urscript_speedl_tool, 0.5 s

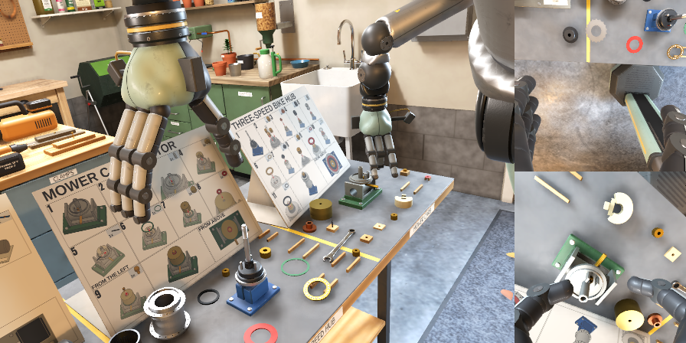R 261 425 991, 0 100 -1, -2 -1 -100, 52, tips 0 -36 132, 23 102 129, 0 34 134, -23 102 129. L -100 175 425, 0 100 -1, 68 0 73, 126, tips 0 76 145, 23 -74 147, 0 -74 147, -23 -74 147. Base. Camera 535, -4 39 92, 99 11 0

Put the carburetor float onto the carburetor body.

speedl(in_tool([0.062, 0.037, 0.028, 0.01, 0.02, -1.39]), a=5) # right
rq_move(148) # right
set_thumb([0.000, 0.000, 0.000]) # right
set_index([0.000, 0.000, 0.000]) # right
set_middle([0.000, 0.000, 0.000]) # right
set_ring([0.000, 0.000, 0.000]) # right
speedl(in_tool([0.000, 0.001, 0.000, 0.00, 0.00, 0.00]), a=5) # left
rq_move(0) # left
set_thumb([0.000, 0.000, 0.000]) # left
set_index([0.000, 0.000, 0.000]) # left
set_middle([0.000, 0.000, 0.000]) # left
set_ring([0.000, 0.000, 0.000]) # left
set_base([0.000, 0.000, 0.000])
